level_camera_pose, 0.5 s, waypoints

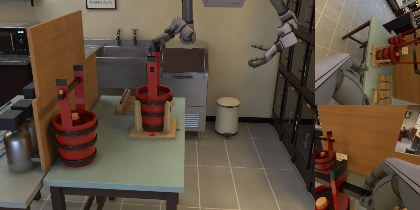R -4 426 1843, -9 86 -50, -100 -8 4, 10, tips 16 34 124, 22 60 125, 5 59 125, -11 40 61, -27 36 54. L 541 434 1910, -91 8 40, 24 -67 70, 96, tips 15 12 123, 26 -105 124, 5 -106 125, -16 -106 122, -40 -102 103. Base. Camera 795, 0 37 93, 100 0 0
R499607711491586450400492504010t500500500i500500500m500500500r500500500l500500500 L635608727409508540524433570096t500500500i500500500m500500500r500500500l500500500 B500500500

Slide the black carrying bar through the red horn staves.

R499606705491587451400492504000t506536482i498480492m500481490
